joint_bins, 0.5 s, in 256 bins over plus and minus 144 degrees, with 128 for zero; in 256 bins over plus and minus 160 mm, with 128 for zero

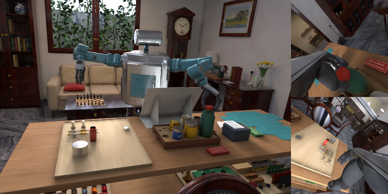R joints 128 81 -105 118 85 -69 28, 469 -360 1093, 0 0 -100, 98 17 0, 67, tips 16 6 124, 24 87 125, 7 88 126. L joints 114 47 -111 72 71 -104 119, 556 466 1036, 1 0 -100, 15 -99 0, 51, tips 15 -13 124, 24 -79 125, 6 -80 125. Torso joints 296. Base. Camera 1709 270 1391, -95 -15 -28, -17 98 6

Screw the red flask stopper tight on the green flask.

128 128 128 128 128 128 128 178 128 128 128 128 128 128 128 128 128 126 125 129 120 130 124 133 113 129 131 128 128 133 128 128 133 128 128 128 128 128
